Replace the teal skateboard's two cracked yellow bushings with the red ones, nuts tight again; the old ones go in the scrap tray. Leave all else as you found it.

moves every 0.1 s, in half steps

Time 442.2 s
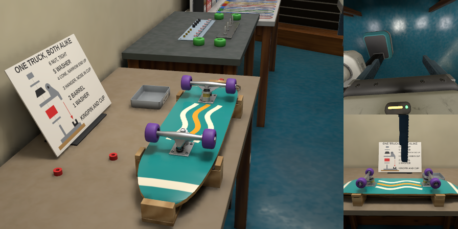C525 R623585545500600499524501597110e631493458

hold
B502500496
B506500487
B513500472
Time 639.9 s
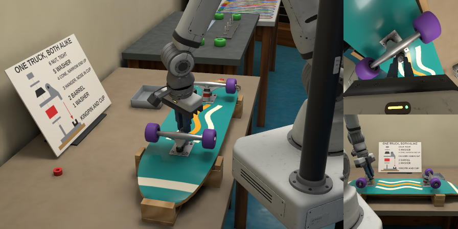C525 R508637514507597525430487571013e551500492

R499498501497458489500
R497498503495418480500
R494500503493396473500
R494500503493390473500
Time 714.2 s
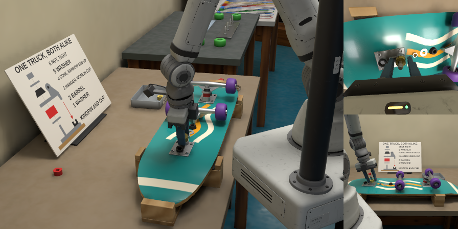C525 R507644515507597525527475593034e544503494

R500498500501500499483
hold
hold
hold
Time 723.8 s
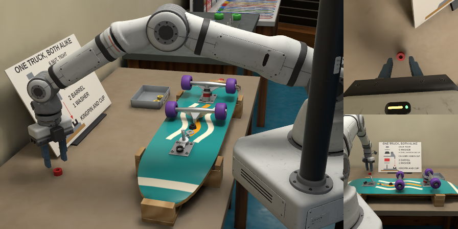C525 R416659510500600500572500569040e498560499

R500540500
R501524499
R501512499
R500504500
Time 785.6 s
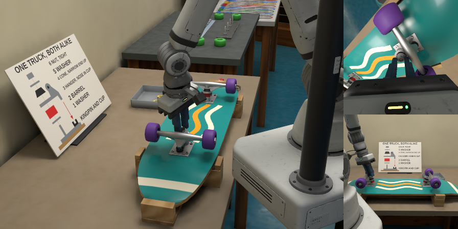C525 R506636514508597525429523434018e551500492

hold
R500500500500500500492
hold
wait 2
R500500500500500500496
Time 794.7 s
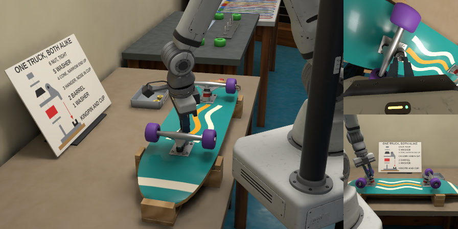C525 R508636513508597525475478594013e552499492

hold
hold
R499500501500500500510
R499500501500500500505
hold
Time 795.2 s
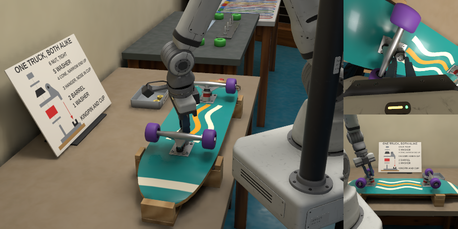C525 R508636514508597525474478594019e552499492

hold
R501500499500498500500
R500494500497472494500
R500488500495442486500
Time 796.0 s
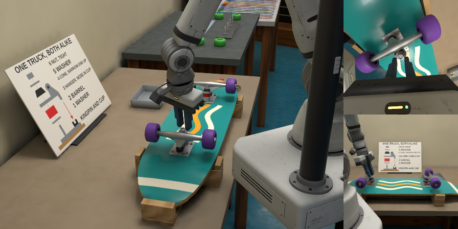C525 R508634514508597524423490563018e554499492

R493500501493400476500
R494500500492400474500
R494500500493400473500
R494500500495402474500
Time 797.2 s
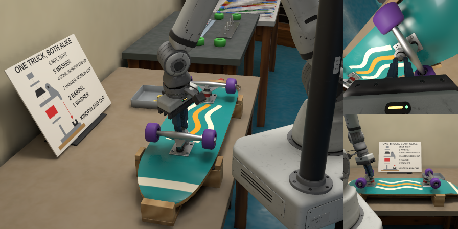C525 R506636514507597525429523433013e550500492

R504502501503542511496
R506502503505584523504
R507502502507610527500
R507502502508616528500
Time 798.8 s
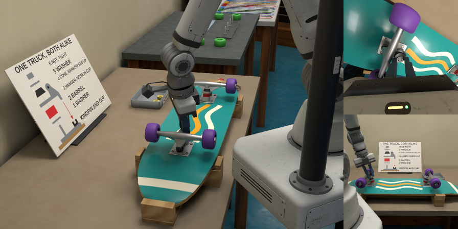C525 R508637514508596525475477594018e551500492

R500492500499472493500
R501484501496440484500
R499486501493418479500
R497492503493406476500
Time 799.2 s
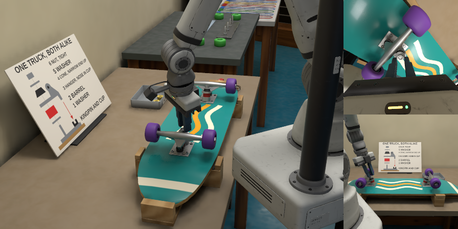C525 R508634514507597525442484580018e553499492

R496498504492402474500
R496498504492400474500
R494500503493402476500
R493500501495400474500
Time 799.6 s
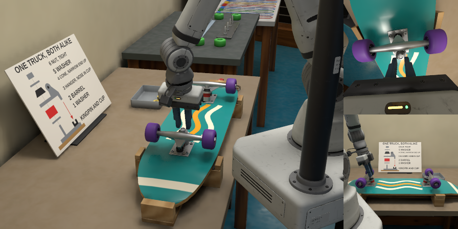C525 R507634514508597524406499533018e553499492

R492500500495400474500
R493500498493400473500
R494502497492402474500
R494502497493406476500
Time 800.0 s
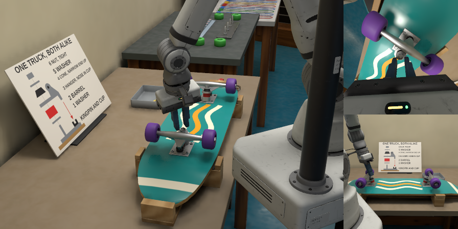C525 R506634514508597525408517465018e552499492

R499508499496436484500
R503514500499472493492
R504514501
hold
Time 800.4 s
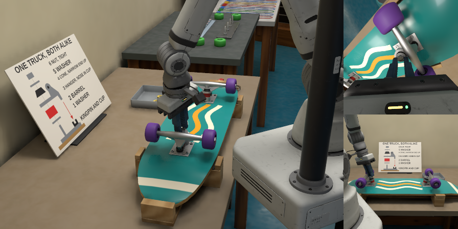C525 R506636514508596525429523433014e550500492

hold
R501504501499506501496
R504502501503542511496
R506502503505584523505
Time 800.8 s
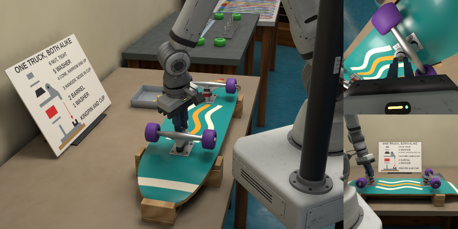C525 R506636514507597525422521441013e551500492

R506502503508610528500
R507502502508616528500
R506504500508618528500
R506504500507618530500
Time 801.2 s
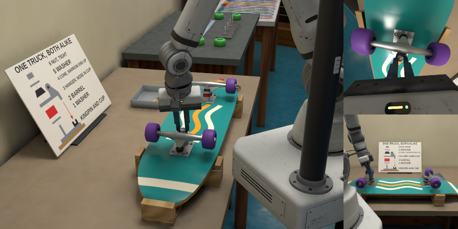C525 R507636515508596525401504514013e551500492

R506504497508618531500
R504504496508618531500
R503504497507618530500
R501504496507612530500
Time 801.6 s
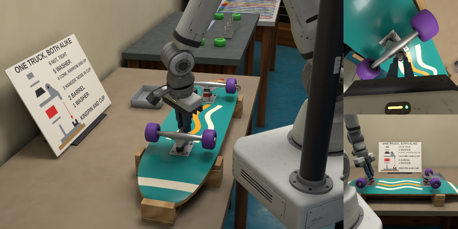C525 R508636514507596525435485574013e552500492

R500504497505578520500
R500504500503534509510
R499504501500508503505
hold
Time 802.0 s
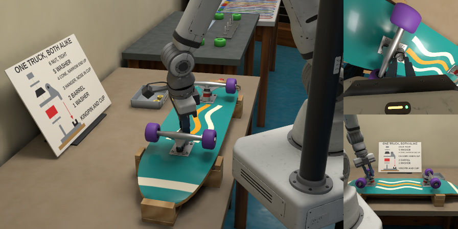C525 R508636513508596525474477594017e551500492

hold
R501498499499498499500
R501490499497472491500
R500484500496442484500
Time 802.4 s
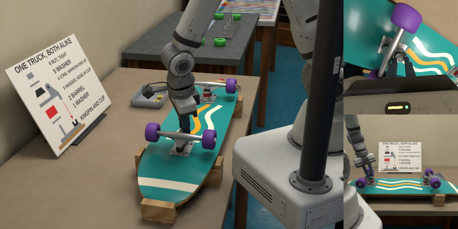C525 R508636514508597525468479592018e552500492

R499486501495418480500
R499492504493406476500
R496498504492402474500
R493500504492400474500
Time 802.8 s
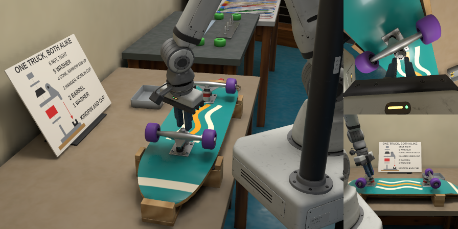C525 R508634514508597525423490563018e553499492

R493500504493400476500
R494500503493400476500
R494500500495402474500
R493500498495402474500
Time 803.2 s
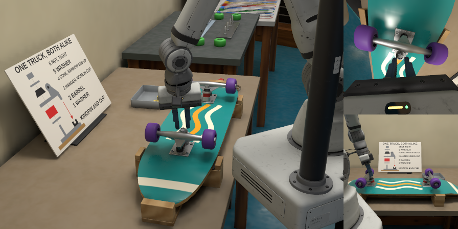C525 R506634515508597525401510491018e553499492

R494500497493400476500
R496502496493404476500
R499508499495436483500
R500516500
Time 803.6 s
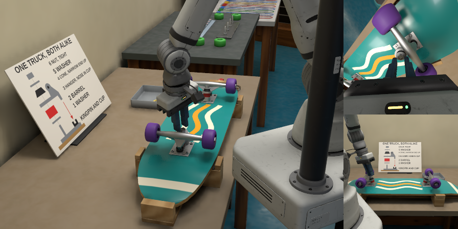C525 R505635514508597525427522435018e551500492

R503514503499496499500
R503506500
hold
hold
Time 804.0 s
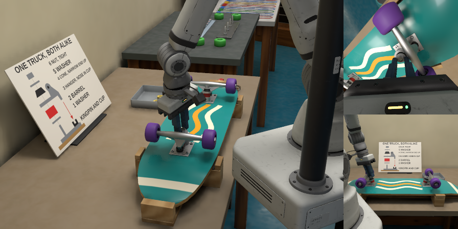C525 R506637514508597525429523434018e550500492

hold
R500500500500500500492
hold
hold
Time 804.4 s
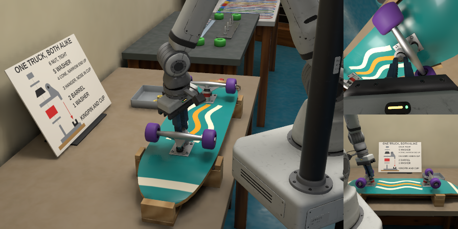C525 R506637514508597525429523434013e550500492

R500500500500500500495
R501500501503520506500
R504498501505562517500
R504498501508598526500
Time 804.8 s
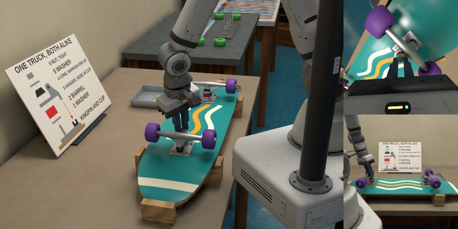C525 R506637514507597525417520448013e550500492

R506498500508614528500
R506500500508614528500
R506500500507616530500
R506500497508616531500
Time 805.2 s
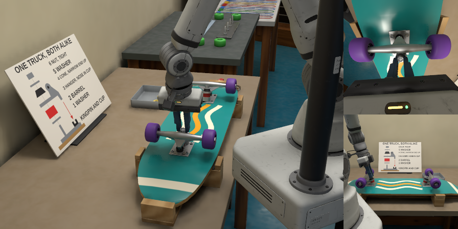C525 R507637515507597525406498535013e551500492

R506500497510616530500
R504500496508614528500
R503500494507616530500
R501500496505596526500
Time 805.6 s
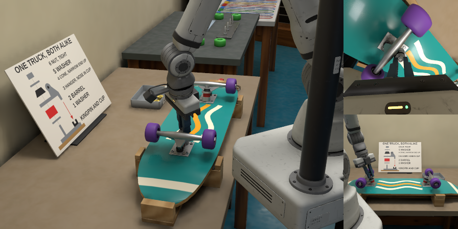C525 R508637514508597525461480590013e551500492

R500500497503554514500
R500500500501518504510
R500500500500502500505
hold
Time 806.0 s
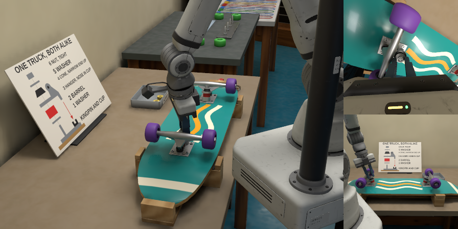C525 R508637514508597525475478594022e551500492

R500500500
R500496497500484497500
R500488500497454489500
R501484501493428482500
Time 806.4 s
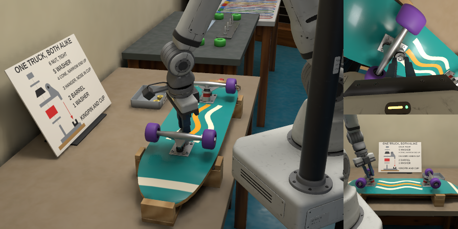C525 R508635514508596525456481588018e552499492

R500488503492412477500
R496496504493404476500
R493498504495400474500
R494500503495400474500
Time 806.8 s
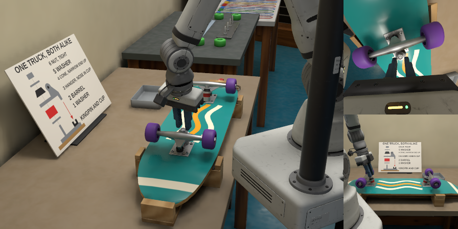C525 R507634514507597525413494549018e553499492

R496500501492400474500
R494500500492400474500
R492500500493402476500
R493500498495402474500
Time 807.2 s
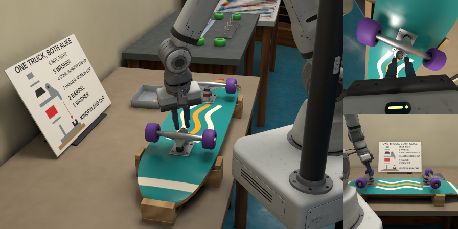C525 R506634514507597525405514474018e552499492

R494500497495400474500
R497506497493418479500
R501516501494454489500
R503520503499486496500
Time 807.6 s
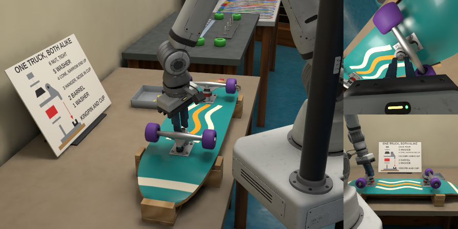C525 R506636514508597525428522434018e551500492

hold
hold
hold
R501502499500500500482
hold
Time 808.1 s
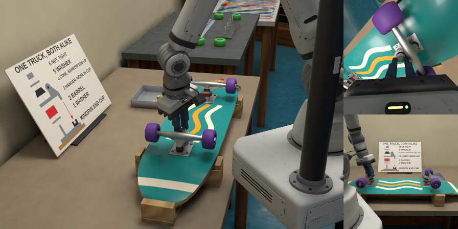C525 R506637514508597525429523433018e550501492

R501504499
hold
hold
hold
R501504499500520506500
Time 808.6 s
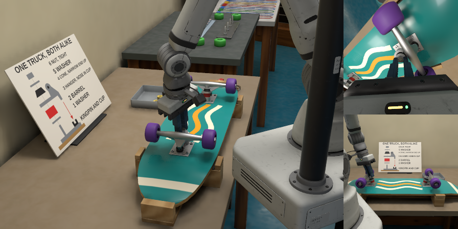C525 R506637514508596525429523433013e550501492

R503502500504560516500
R504502501507594524500
R506502500508608528500
R506502500507610530500
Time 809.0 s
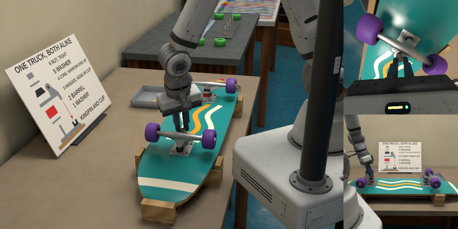C525 R506637515507596525403513480013e550500492

R504504499507610530500
R506504497507612530500
R504504496507612530500
R503504497505592523500
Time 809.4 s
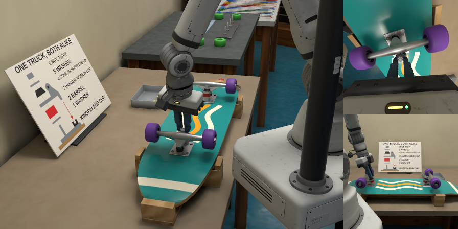C525 R508637514507596525415493553013e551500492

R500504497503552514500
R499504499500518506510
R499504499500504503505
hold
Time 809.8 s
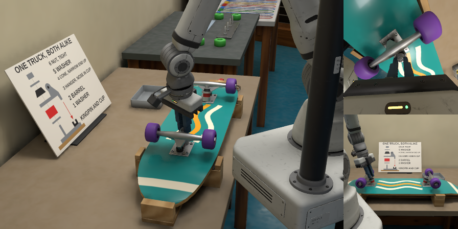C525 R508637514508597525430487570015e551500492

hold
R500498500499486496500
R500488500497458489500
R497482500495428483500
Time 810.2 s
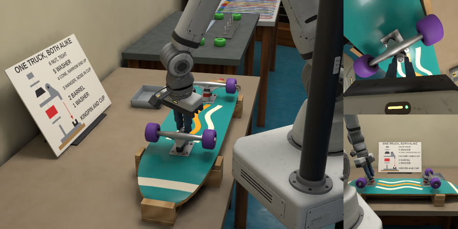C525 R508636514508596525421491561018e552500492

R496486501492408477500
R493494501493400473500
R490500501493398473500
R494506500493414479500
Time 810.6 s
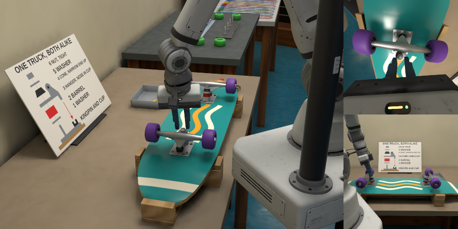C525 R506634514508597525400508499018e552499492

R501516499496452487500
R503520497
R503512497
R501504499500500503482
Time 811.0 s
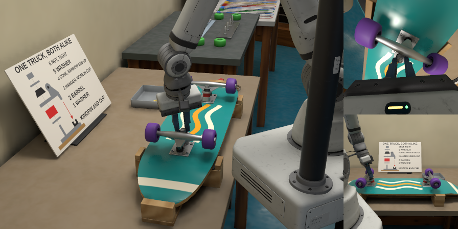C525 R506637514508597525404514477018e550500492

hold
R500502500500500500500
hold
R500502500501518504500
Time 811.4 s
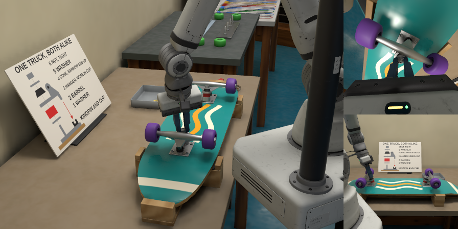C525 R507637514508597525404513477013e550500492

R501502501503554514500
R501502501505584523500
R501502501507596524500
R503502500507598524500
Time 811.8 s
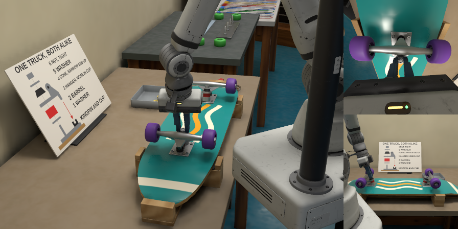C525 R507637514508596525403501524013e550500492

R503502500505598526500
R501502499505582523500
R500502500503546511500
R500502500501516504510
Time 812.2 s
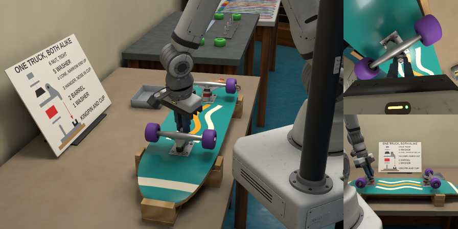C525 R507637514508597525429488569013e550500492

R500502500500504500505
hold
R501502501500500500500
R500498500499486499500
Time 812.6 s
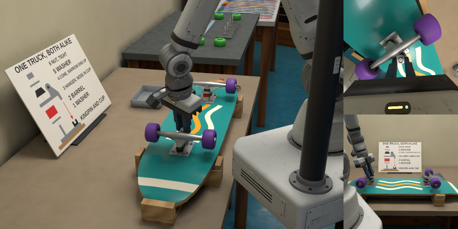C525 R507637514508597525430488571018e550500492

R500488500496456490500
R499482501495426480500
R497486500493408476500
R494496500495400474500
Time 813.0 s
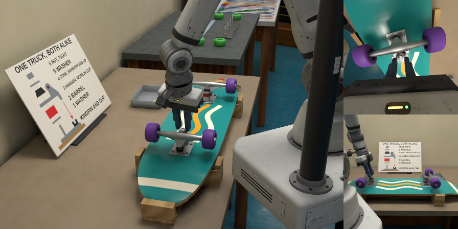C525 R507635514508597525406499534018e552499492

R494500500493396473500
R497504500493414479500
R501514501496454487500
R503518503499486496500
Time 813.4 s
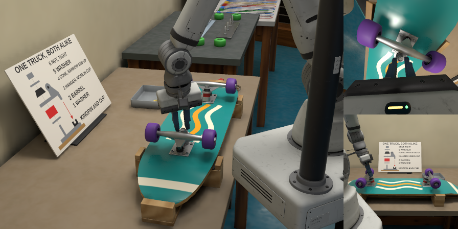C525 R506636514508597525403513478018e551500492

R501512501500498500500
R500504500501500501482
hold
R500502500500500500500
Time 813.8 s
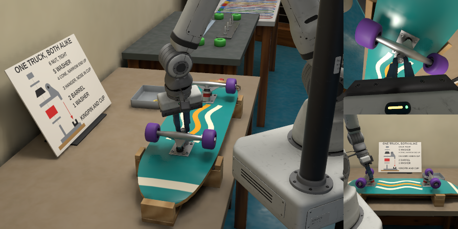C525 R507637514507596525404513477013e550500492

hold
R500502500500522506500
R501502501504564516500
R503502500507600527500
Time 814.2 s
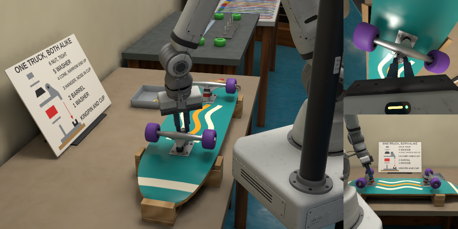C525 R507637514508597525401509495013e550500492

R503502500508618531500
R501502499508622531500
R501502499508622531500
R501502499507600527500
